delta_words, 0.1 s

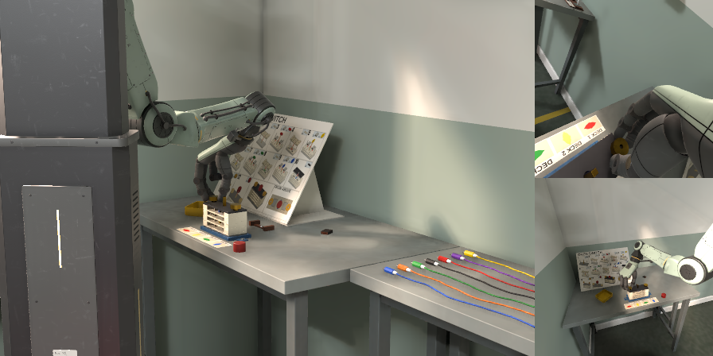R -140 453 2154, 0 100 0, -85 0 53, 20, tips 19 36 148, 31 77 150, 8 74 149, -13 49 77. Base. Camera 545, 0 19 98, 100 0 0

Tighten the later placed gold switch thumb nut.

R left 1 near 1 cw 23 close 3t502502500i500499500m500500500r500500497 B500500500
